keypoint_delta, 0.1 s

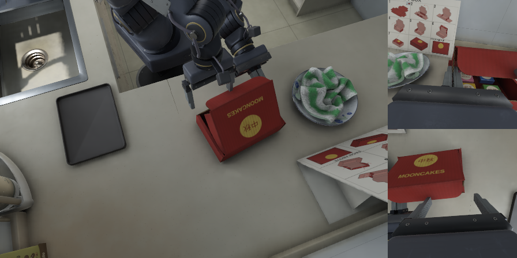R 47 601 323, 12 97 -20, -89 1 -46, 106. L 211 649 366, 46 25 -85, -88 0 -48, 2. Base. Camera 748, 0 94 35, 100 0 0

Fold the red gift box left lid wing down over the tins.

R503521497515491474506489471 L500498500501502502493503497 B500500500
